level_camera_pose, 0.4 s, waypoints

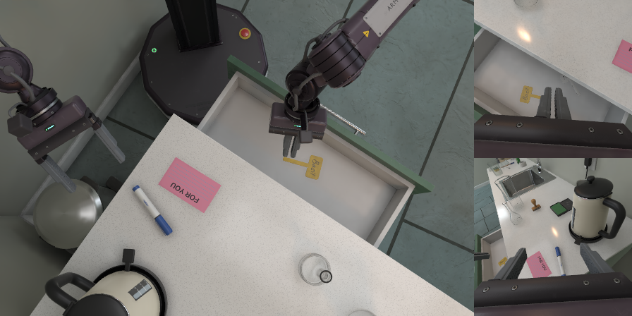R -247 744 86, 48 57 -67, -86 13 -50, 92. L 119 939 152, -7 86 -50, -99 0 13, 6. Camera 1913, 0 99 14, 100 0 0
R438686271548557433414513450092 L530735288493586450401500513006

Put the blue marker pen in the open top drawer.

R445709269538577449414509449051 L554730290503585447400500494068
